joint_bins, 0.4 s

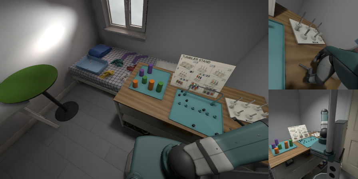R joints 62 42 109 -8 1, 339 -503 38, 1 0 -100, 45 -89 0, 14, tips 17 25 106, 17 66 107, 6 43 74. Torso joints 625. Base. Camera 13 188 770, 60 12 -79, 20 -98 0

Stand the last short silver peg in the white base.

126 135 126 122 104 36 128 129 128 128 129 128 128 128 129 128 128 128 128
